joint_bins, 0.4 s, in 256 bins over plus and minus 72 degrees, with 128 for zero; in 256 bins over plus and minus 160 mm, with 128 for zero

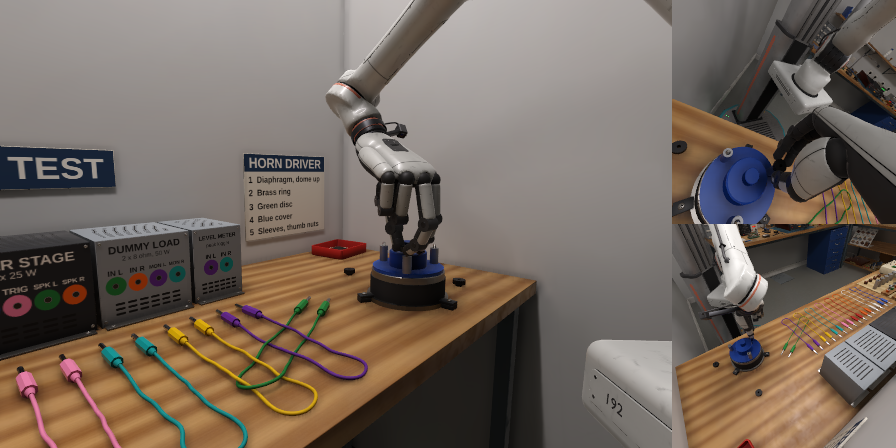R joints 53 31 88 -41 122 140, 325 -378 916, -1 -1 -100, -58 82 0, 17, tips 20 47 176, 34 85 178, 9 85 178, -15 61 79, -31 60 72. Torso joints 465. Base. Camera 422 260 1038, 4 -99 -14, -100 -4 0

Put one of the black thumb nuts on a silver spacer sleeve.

141 125 132 160 116 172 3 128 128 128 128 128 128 128 128 128 128 128 128 128 128 128 128 128 128 128
